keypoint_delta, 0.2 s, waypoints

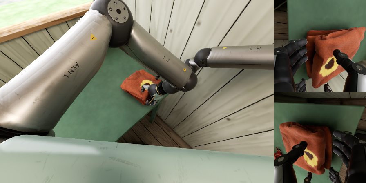R 159 565 430, -35 89 29, 67 46 -58, 60, tips 0 -40 145, 23 38 146, 0 38 146, -23 38 147. L 61 565 332, -35 89 30, -67 -46 58, 61, tips 0 40 145, 23 -38 147, 0 -39 147, -23 -38 146. Base. Head 5 57. Camera 652, 0 84 54, 100 0 0

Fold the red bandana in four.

R501498500497498502504502497t500500500i500501500m500501500r500500500 L500498500503503498497499503t500500500i500500500m500500499r500500500 B500500500 E500499
